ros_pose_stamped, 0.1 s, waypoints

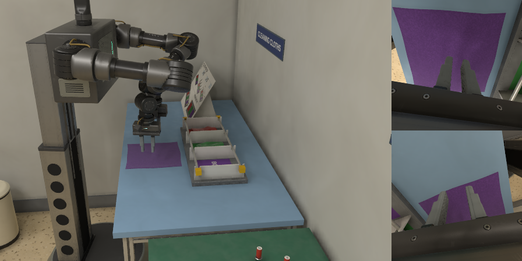R 302 -103 913, 0 0 -100, -100 1 0, 32. L 306 106 913, 0 0 -100, 100 -2 0, 16. Base. Camera 567 -1555 1662, -4 91 -41, 100 5 1
right_pose: {position: {x: 0.3018, y: -0.1031, z: 0.9133}, orientation: {x: -0.702, y: 0.712, z: 0.000, w: 0.000}}
right_gripper: {position: 0.0320}
left_pose: {position: {x: 0.3057, y: 0.1060, z: 0.9129}, orientation: {x: -0.713, y: -0.701, z: -0.001, w: 0.000}}
left_gripper: {position: 0.0163}
base: {forward: 0.0000, left: 0.0000, turn_left: 0.000}

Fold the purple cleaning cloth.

right_pose: {position: {x: 0.3015, y: -0.1039, z: 0.9127}, orientation: {x: -0.702, y: 0.712, z: 0.000, w: 0.000}}
left_pose: {position: {x: 0.3060, y: 0.1046, z: 0.9131}, orientation: {x: -0.716, y: -0.698, z: 0.002, w: -0.001}}
base: {forward: 0.0000, left: 0.0000, turn_left: 0.097}
